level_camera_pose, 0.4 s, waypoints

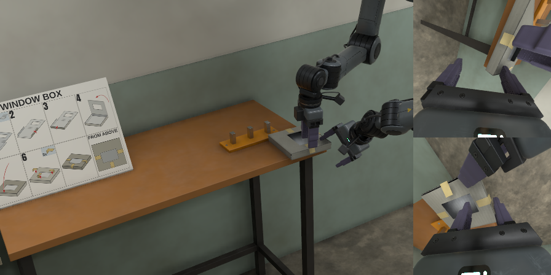R 237 862 1636, -2 100 8, 18 8 -98, 50. L 311 911 1642, -48 66 58, -42 -75 51, 86. Base. Camera 1709, -4 45 89, 100 9 0
R559715659498600508518508402050 L578728661452566558458425551086 B500500500

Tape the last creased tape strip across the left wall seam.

R559721660496600508538509408050 L578728660453567557457426552086
